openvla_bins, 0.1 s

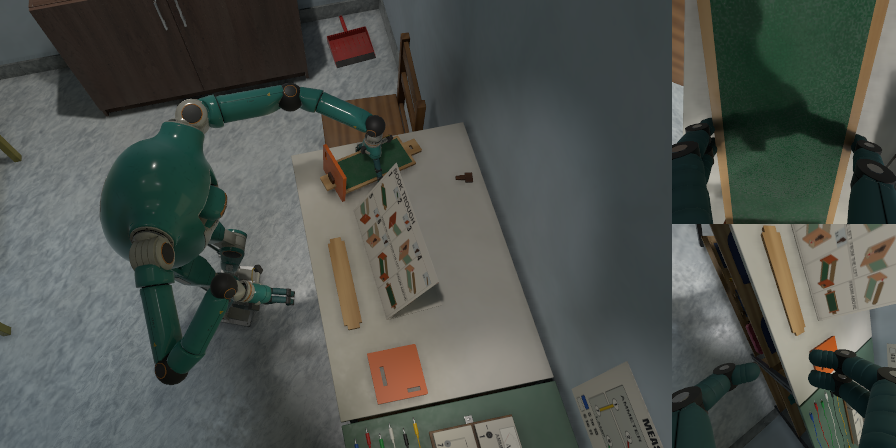R -159 228 1673, 59 26 76, 80 -16 -57, 47, tips 0 -32 130, 12 32 130, -12 31 130. L 126 -221 2091, -2 45 89, 45 80 -40, 126, tips 0 79 143, 12 -78 144, -12 -78 144. Base. Camera 1827, -6 -43 -90

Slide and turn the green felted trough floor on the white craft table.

128 128 128 128 128 128 94 128 128 128 128 128 128 128 128 128 128 128 128 128 128 128 251 128 130 128 128 132 129 128 132 129 128 128 128
